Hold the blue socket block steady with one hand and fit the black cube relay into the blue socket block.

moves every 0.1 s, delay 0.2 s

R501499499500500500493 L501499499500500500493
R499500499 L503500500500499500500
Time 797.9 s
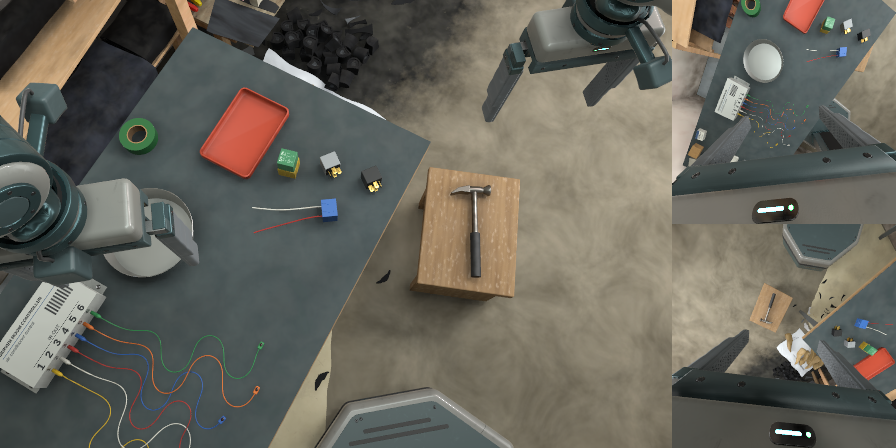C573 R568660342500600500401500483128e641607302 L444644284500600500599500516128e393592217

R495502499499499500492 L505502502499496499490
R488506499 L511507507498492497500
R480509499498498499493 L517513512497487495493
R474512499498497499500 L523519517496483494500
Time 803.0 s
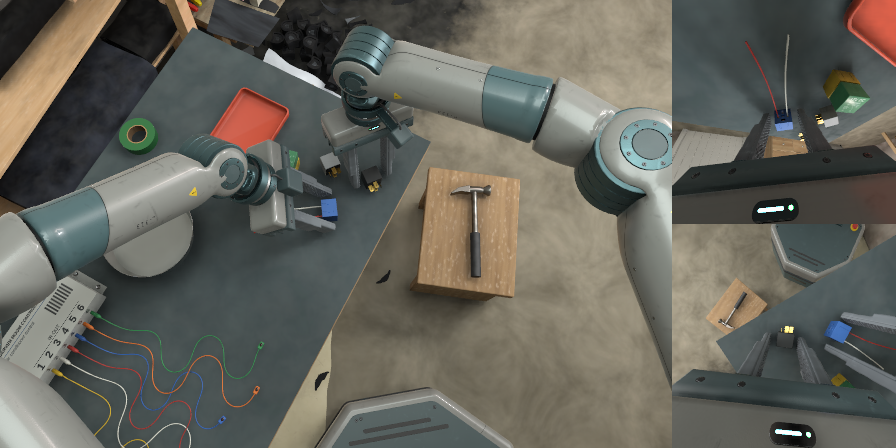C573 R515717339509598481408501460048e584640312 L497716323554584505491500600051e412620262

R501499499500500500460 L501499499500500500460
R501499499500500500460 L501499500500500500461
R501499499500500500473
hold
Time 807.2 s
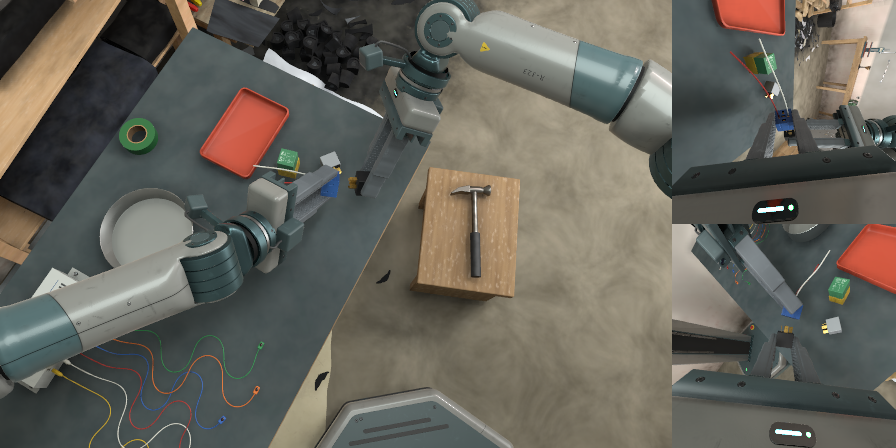C573 R511698327463577449494553585027e607637314 L498696330553556564518419556030e393636242

hold
R500499499
hold
hold
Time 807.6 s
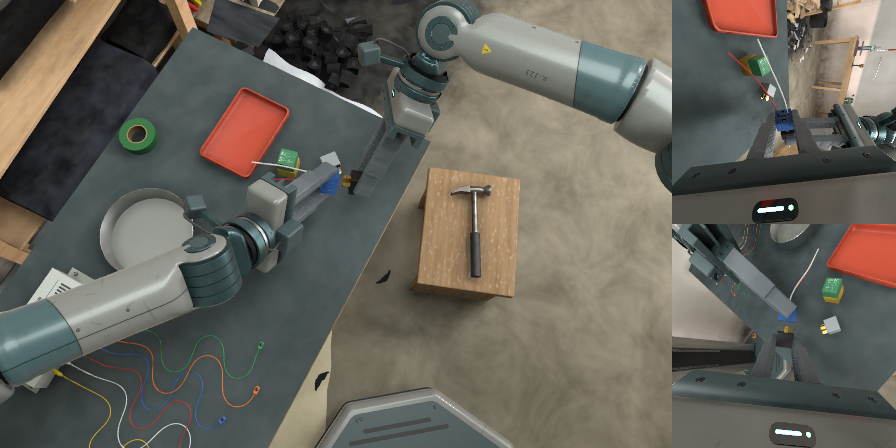C573 R510697327461577450500555584027e607636314 L498695330553554565518417553030e393636241

R500499498
R499499498500500499500
R497499498
R497498499
R497498499
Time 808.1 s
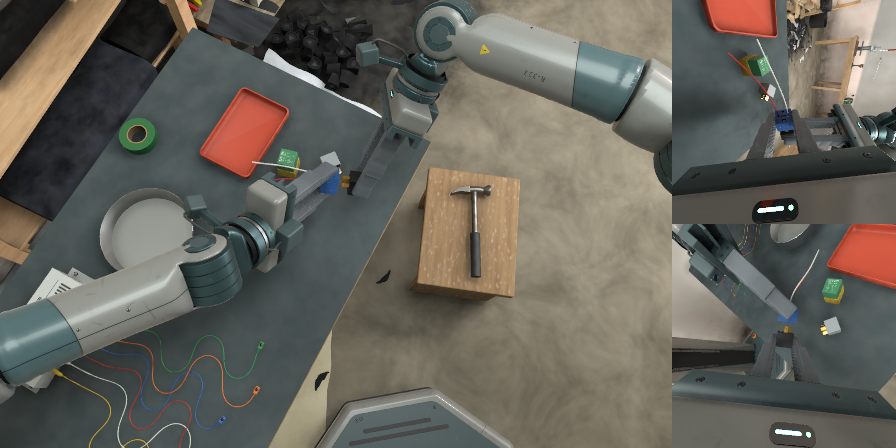C573 R509697327461577450500555584027e606636314 L498695330553554565518417553030e393637241

R498498499
R497498499
R497498499 L502499499
R496498499500501501500 L503499499500501500500
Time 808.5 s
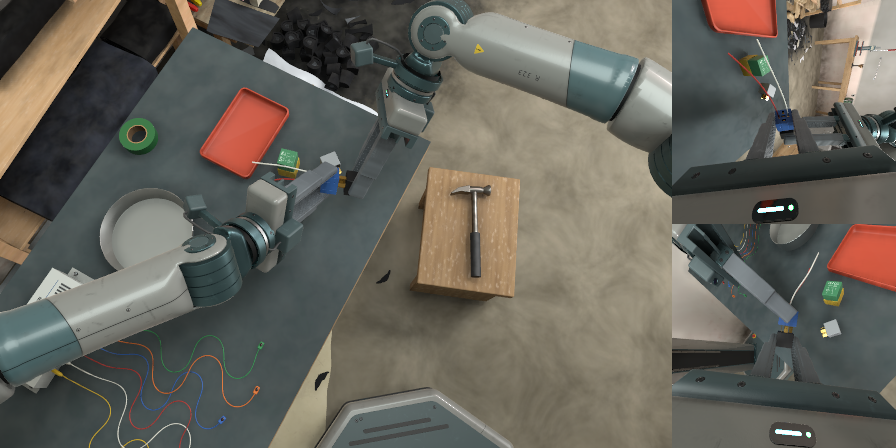C573 R508697327462577450500555584027e604636314 L498695330553554565518417553030e393636241

R496498499 L504499498
R496498499
L505499498
hold
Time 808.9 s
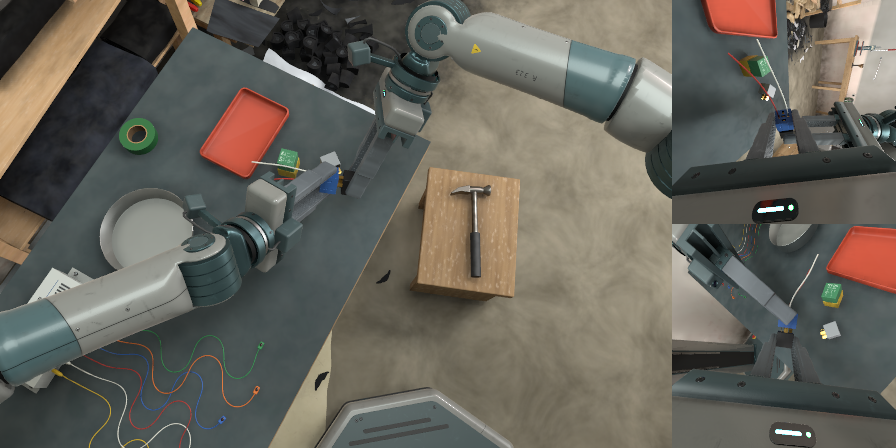C573 R507697327462577450501555584027e604636314 L498695330553554565519417553030e393636241

hold
R496498499 L507499498
R493497500501501502500 L509500498500502499500
R491497500501501503500 L510500497e503497506
R489497500 L511500497500503498500e505499507
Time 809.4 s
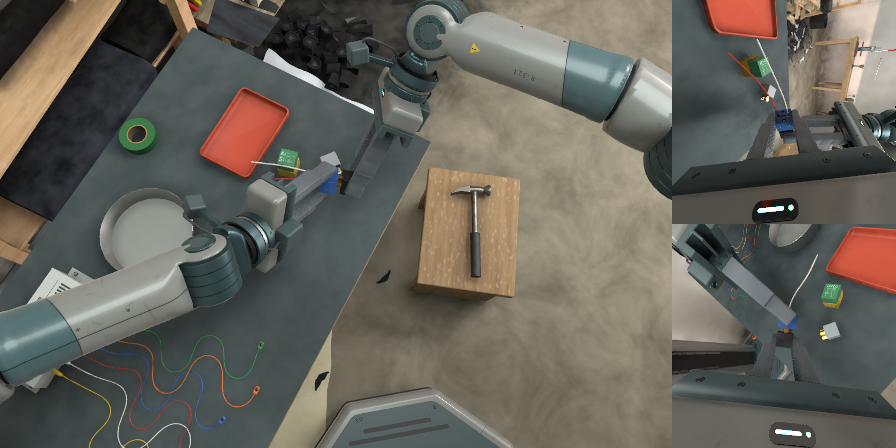C573 R506697327462577450501555584027e603636314 L498695330553554565519418553030e393636241

R488496499500502504500 L513500496
R487496499 L515500496
L515499496499504498500
R489495499
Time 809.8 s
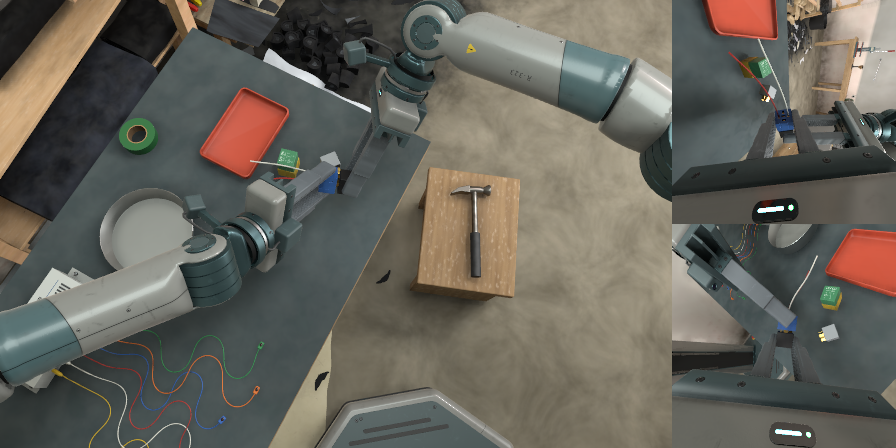C573 R505697327461577450501555584027e602636314 L497695330553554566518417553030e393636241

hold
hold
R491496498501501505500
R491496498501500506500 L514500496500503498500
R491497499501498507500
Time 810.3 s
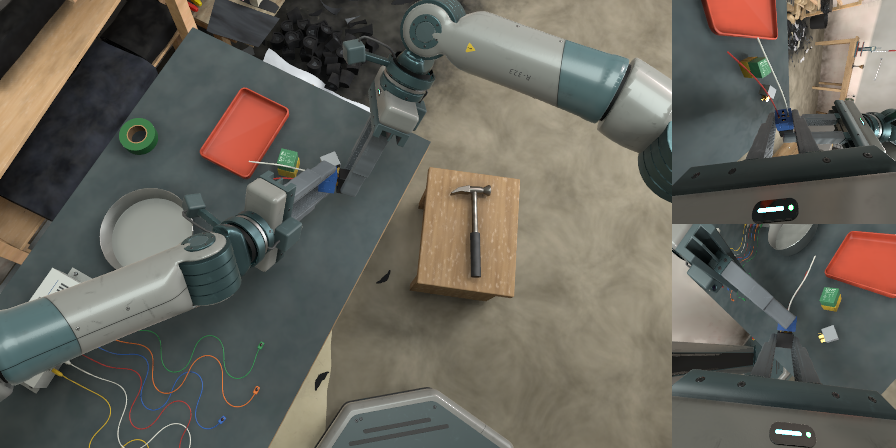C573 R505697328461577450501555584027e602636314 L497695331553554565519418554030e393635242

R491497499501497506500
R491496499500499503500 L513500496
R492495498500501499500
R491495497499505499500
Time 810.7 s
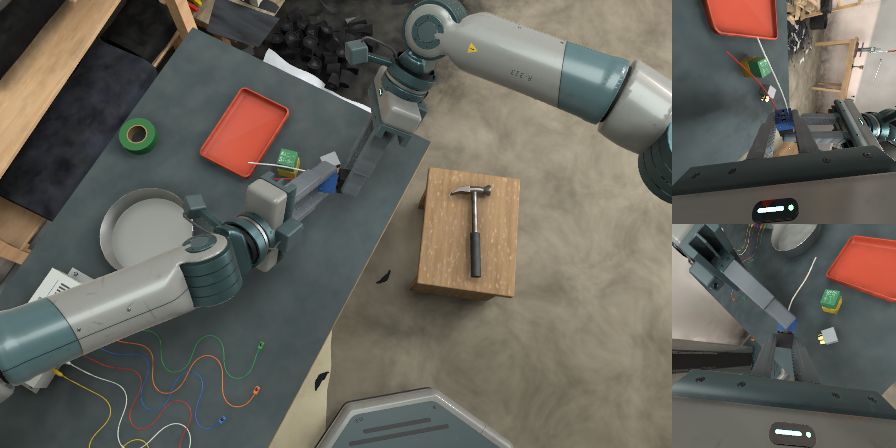C573 R505697328460576449496554584027e602638314 L497695330553554566518418553030e393636242

R491495497499507502500
R491496497499506506500
R491496499500503509500
R491497499501499508500
